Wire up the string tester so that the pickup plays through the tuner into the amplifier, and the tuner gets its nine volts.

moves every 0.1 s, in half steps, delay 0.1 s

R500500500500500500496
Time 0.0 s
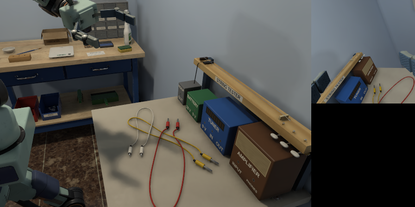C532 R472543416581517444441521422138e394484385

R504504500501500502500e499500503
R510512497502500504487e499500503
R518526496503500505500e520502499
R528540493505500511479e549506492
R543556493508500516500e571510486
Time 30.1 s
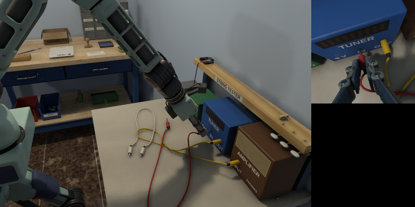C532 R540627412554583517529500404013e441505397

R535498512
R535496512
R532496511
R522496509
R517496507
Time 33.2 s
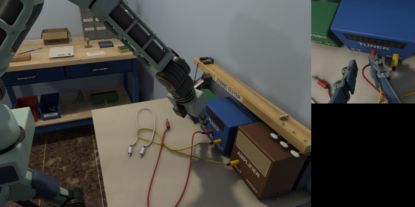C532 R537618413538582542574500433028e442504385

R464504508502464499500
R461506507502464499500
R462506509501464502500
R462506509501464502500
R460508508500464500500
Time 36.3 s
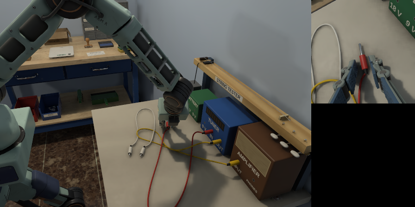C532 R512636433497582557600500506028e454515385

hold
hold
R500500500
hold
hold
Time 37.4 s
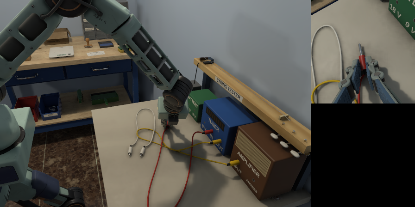C532 R512635434497582557600500505013e454515385

R500464509500518500500
R498460514500524500500
R497462521498530501500
R497468526498534501500
R495474531500536500500
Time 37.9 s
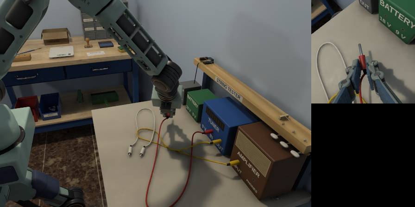C532 R512625438510582556598500483013e445506387

R492482535500534500500
R490492538500534500500
R488498544500536500500
R488500544498536501500
R486500545498536501500
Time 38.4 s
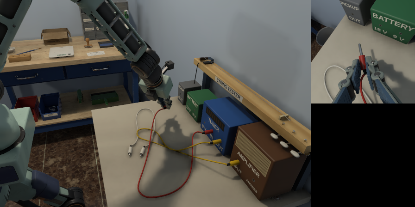C532 R509622449528582550587500451013e435500392

R487500546500536500500
R488502544499534498500
R489504541498534501500
R487502542498534501500
R490500538499532498500
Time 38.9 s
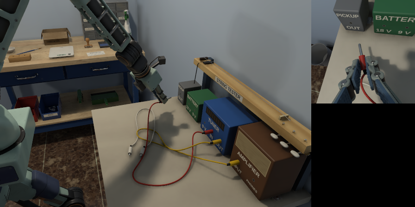C532 R506622461542583537566501424013e429498402

R491500533499526498500
R492500530500524500500
R494500538500526500500e422532602
R498502538499528498500e419548603
R508504536501524497500e433554592
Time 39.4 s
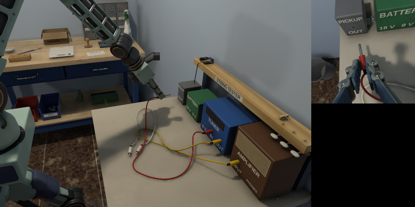C532 R504623471550583525544500410013e412503428

R515508531501518497500e458552569
R520512519499510498500
R521512512
R517510507502502499500
R511506504
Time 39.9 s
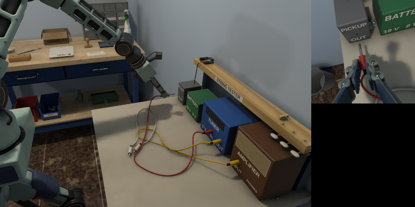C532 R509626477554582519534499406013e402515445

R505502502
hold
hold
R503500501
R506502504
R512502507
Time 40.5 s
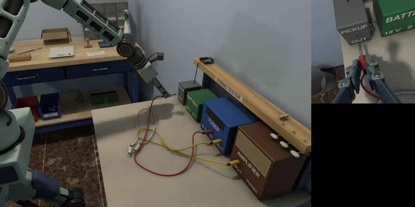C532 R510626477554582519533500406013e404516445

R515502508
R518502509
R522502509500502500500
R522500509
R522500509
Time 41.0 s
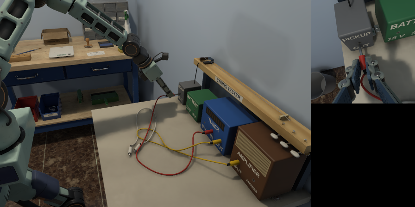C532 R515627480553582518532500405013e406520448

R528498511
R530500512
R533498513
R531498514
R531498514
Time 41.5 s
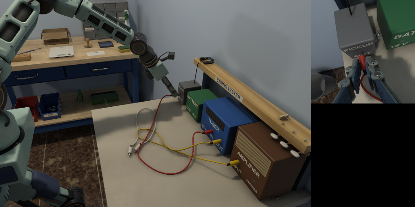C532 R520627481552584517532500405013e409525451

R529500515
hold
hold
R510498506
R503498505
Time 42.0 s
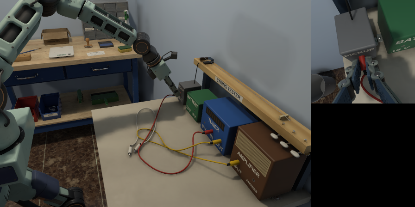C532 R522627482552584517532500405013e411527451

R497498504
R495498503
R495498503
hold
hold
R495498503500498500515
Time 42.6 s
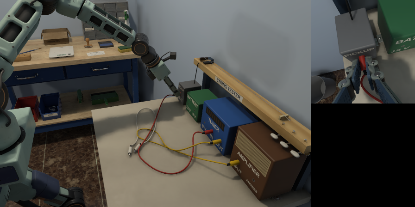C532 R522627482554582518532500405013e410525451

hold
hold
hold
R499500498501502502500
R496496497500506500500
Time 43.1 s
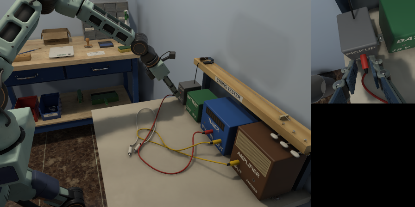C532 R521627482553583518533500406028e410525450

R495490498500510500500
R490484498500518500500
R488478494500524500500
R483474493500530500500
R480472485500534500500
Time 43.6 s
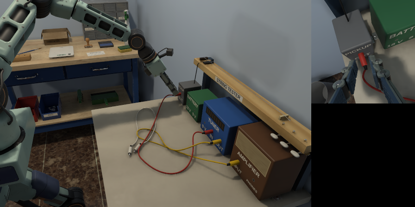C532 R519623481555583510517500402028e403529455

R477476480500536500500
R477484471500538500500
R475490461498538501500
R471496454498536501500
R470500448500538500500
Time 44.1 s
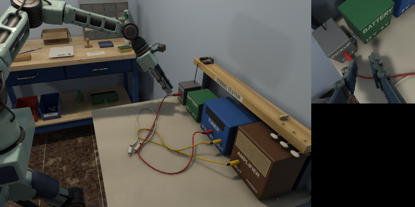C532 R512618473555583490483500401028e390538461

R470504446501538502500
R470504448499536503500
R470504448499538503500
R469504449498538501500
R469504449500536500500
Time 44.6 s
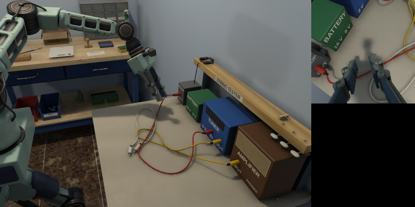C532 R504619458547584472449500414028e384545464

R468504447501536502500
R469502444499538503500
R470504448498538501500
R469504449500538500500
R468504447501538502500
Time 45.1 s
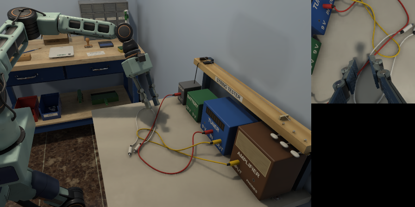C532 R495620444535584458423500437028e382551466

R468502447501538502500
R470502448499536503500
R469504449499536503500
R469504449500536500500
R469502449500536500500
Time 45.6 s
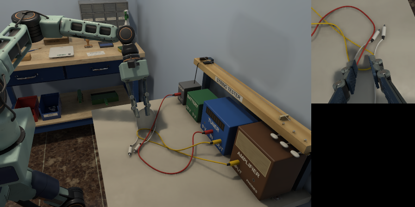C532 R486620429517584449405500467028e385553466

R469502450501536502500
R474504455501532502500
R478502464500528500500
R483502473500520500500
R490502483498512501500
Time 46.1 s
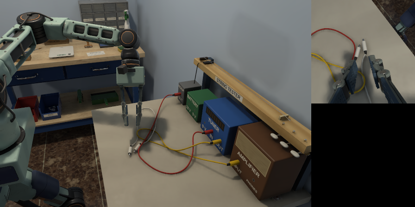C532 R478621417502585447400500497028e389555467

R493500490498508501500
hold
hold
hold
R500506496
R499512489
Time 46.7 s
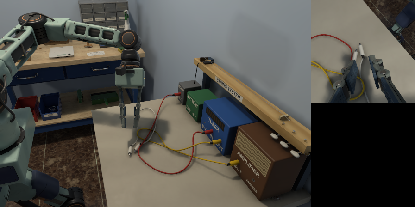C532 R477621415499584446400500502028e390555467

R499522480
R500532473
R500538467500498500500
R498538468
R498536472
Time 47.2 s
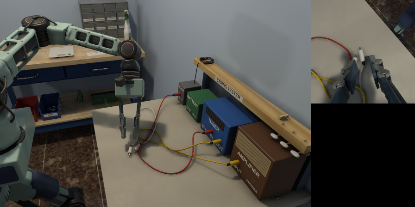C532 R477629409499584446400500501028e391558467

R500530478
R500522482
R500516487
R498514492
R500510496
